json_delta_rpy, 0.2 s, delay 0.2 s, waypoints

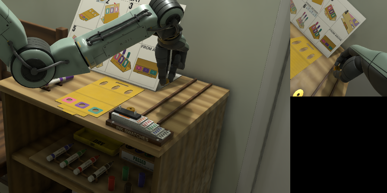R 692 -177 90, 1 -1 -100, 90 44 1, 15, tips 21 40 148, 31 76 150, 8 74 149, -13 51 67. Camera -122 -898 537, 65 63 -43, 73 -68 9

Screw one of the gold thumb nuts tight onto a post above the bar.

{"arm": {"position": {"x": -48.0, "y": -6.9, "z": -0.4}, "rotation": {"roll": 0.2, "pitch": 1.0, "yaw": 1.5}, "grip": 0.01, "thumb": {"thumb_x": 2.3, "thumb_y": 16.6, "thumb_z": -4.8}, "index": {"index_x": -1.7, "index_y": -10.0, "index_z": -2.9}, "middle": {"middle_x": -0.2, "middle_y": -7.5, "middle_z": -2.8}, "ring": {"ring_x": 0.1, "ring_y": -1.4, "ring_z": 1.5}}}
